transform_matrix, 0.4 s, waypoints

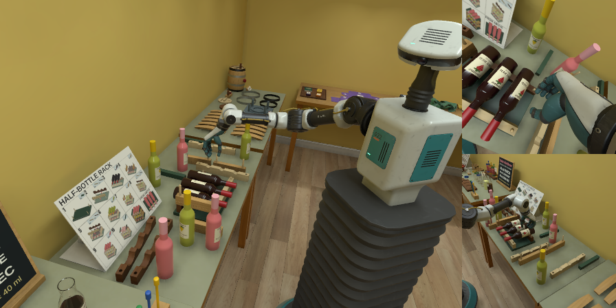R 413 -623 178, -11 29 -95, 83 -50 -25, 34, tips 15 22 124, 21 71 125, 4 72 126, -12 72 122, -27 74 109. Base. Camera 780 619 902, -30 -82 -48, -95 31 7
matrix: 0.550 0.828 -0.110 0.413 0.815 -0.503 0.286 -0.623 0.181 -0.246 -0.952 0.178; gripper: 0.034; thumb: 0.015 0.022 0.124; index: 0.021 0.071 0.125; middle: 0.004 0.072 0.126; ring: -0.012 0.072 0.122; little: -0.027 0.074 0.109
base: 0.000 0.000 0.000

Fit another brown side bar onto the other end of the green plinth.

matrix: 0.549 0.829 -0.109 0.413 0.816 -0.503 0.285 -0.623 0.181 -0.245 -0.952 0.178; gripper: 0.033
base: 0.031 0.027 -0.157
